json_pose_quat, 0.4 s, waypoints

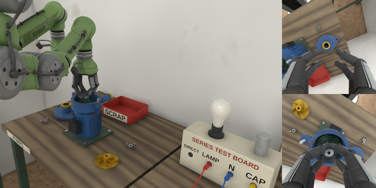R 444 0 177, 0 0 -100, -42 91 0, 0, tips 19 -3 145, 18 4 145, -18 3 145, -18 -4 145. L 484 218 213, 0 0 -100, 48 88 0, 32, tips 19 24 147, 18 -24 147, -18 -24 147, -18 24 147. Base. Camera -141 -732 576, 73 57 -39, 63 -78 4
{"right": {"position": [0.444, 0.000, 0.177], "rotation": [0.002, 0.217, -0.976, -0.001], "gripper": 0.000, "thumb": [0.019, -0.003, 0.145], "index": [0.018, 0.004, 0.145], "middle": [-0.018, 0.003, 0.145], "ring": [-0.018, -0.004, 0.145]}, "left": {"position": [0.484, 0.218, 0.213], "rotation": [0.002, 0.246, 0.969, -0.001], "gripper": 0.032, "thumb": [0.019, 0.024, 0.147], "index": [0.018, -0.024, 0.147], "middle": [-0.018, -0.024, 0.147], "ring": [-0.018, 0.024, 0.147]}, "base": [0.000, 0.000, 0.000]}

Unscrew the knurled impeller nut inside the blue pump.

{"right": {"position": [0.444, -0.001, 0.178], "rotation": [0.001, 0.659, -0.752, -0.001], "thumb": [0.018, 0.029, 0.119], "index": [0.018, -0.040, 0.105], "middle": [-0.018, -0.041, 0.104], "ring": [-0.018, 0.040, 0.105]}, "left": {"position": [0.483, 0.218, 0.213], "gripper": 0.033, "thumb": [0.019, 0.025, 0.147], "middle": [-0.018, -0.025, 0.147]}}
